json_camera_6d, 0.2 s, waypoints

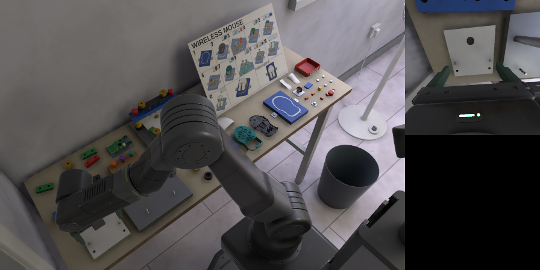R -294 266 940, 3 63 78, 78 -50 38, 110. Base. Camera 945, -2 -63 -77
{"arm": {"position": [-0.294, 0.266, 0.940], "rotation": [-0.631, -0.592, 0.502, 0.775, -0.504, 0.381], "gripper": 0.110}, "base": [0.000, 0.000, 0.000]}

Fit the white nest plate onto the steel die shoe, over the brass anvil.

{"arm": {"position": [-0.293, 0.266, 0.940], "rotation": [-0.625, -0.593, 0.509, 0.780, -0.498, 0.377], "gripper": 0.110}, "base": [0.000, 0.000, -0.001]}
